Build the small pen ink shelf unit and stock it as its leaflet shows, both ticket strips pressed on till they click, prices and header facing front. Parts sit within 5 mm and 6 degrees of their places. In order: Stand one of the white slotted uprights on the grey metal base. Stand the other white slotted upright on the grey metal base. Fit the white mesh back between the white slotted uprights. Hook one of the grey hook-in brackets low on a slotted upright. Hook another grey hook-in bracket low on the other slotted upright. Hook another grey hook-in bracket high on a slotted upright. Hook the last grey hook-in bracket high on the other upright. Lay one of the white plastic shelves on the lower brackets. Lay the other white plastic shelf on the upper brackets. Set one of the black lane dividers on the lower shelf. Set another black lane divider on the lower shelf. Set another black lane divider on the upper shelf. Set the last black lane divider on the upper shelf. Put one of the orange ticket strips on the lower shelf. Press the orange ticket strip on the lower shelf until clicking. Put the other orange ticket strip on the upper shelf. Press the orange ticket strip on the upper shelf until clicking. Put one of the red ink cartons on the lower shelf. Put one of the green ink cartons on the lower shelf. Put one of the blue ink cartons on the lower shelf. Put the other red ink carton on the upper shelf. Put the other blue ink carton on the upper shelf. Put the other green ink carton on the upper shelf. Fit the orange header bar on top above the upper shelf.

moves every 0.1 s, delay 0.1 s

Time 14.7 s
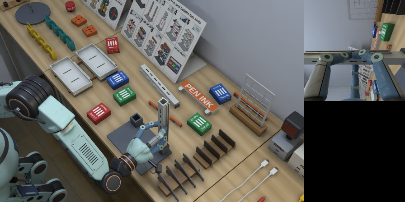C552 R507761418569495573465585539016t500488643i507498640m477517647e412704407

R500513500
R499512500
R499507500
hold
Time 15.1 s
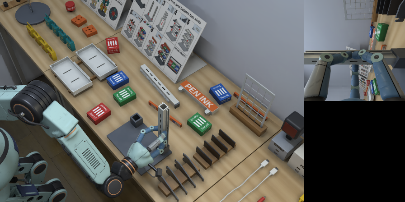C552 R507768418569495573465585539016t500488643i507498640m477517647e414708406

hold
Rt500503498i495501498m512491494
R500501500t500501500i499500500m501500500
Rt500498500i502501500m498501500
Rt500496500i504502500m496503500
Rt500488501i515510503m491505499
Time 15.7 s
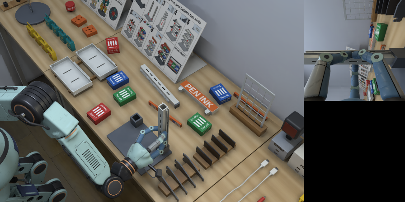C552 R507768418569495572465585539019t500486643i508498640m475517647e414709406

Rt500481503i521516505m488506499
Ri518516505m494502499
Rt500489502i512511504m500498500
Ri507507502
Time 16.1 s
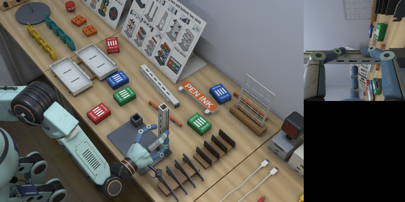C552 R507768418569495573465585539052t500468646i526513645m465521646e414709406

Ri503503501m503497500
R497500498
R493501493
R488501487
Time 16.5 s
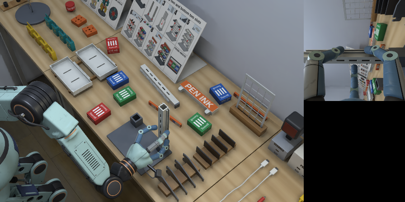C552 R506768418569495573465585539055t500465646i530517646m468518647e414709406

R484501483
R484501483
R487501487
R493500492i501501500
